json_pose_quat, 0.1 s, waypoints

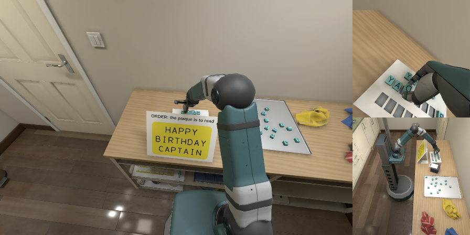R 619 198 55, -23 11 -97, 97 6 -22, 10, tips 15 29 124, 15 63 126, 7 45 63. Base. Camera 16 182 747, 63 7 -77, 12 -99 0
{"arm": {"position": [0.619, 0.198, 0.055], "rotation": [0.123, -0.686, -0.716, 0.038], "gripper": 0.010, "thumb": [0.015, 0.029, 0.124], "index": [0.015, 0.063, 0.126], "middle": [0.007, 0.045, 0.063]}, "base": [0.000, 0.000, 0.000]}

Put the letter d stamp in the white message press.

{"arm": {"position": [0.618, 0.197, 0.048], "rotation": [0.112, -0.683, -0.722, 0.019], "gripper": 0.000, "thumb": [0.016, 0.039, 0.122], "index": [0.016, 0.054, 0.123]}}
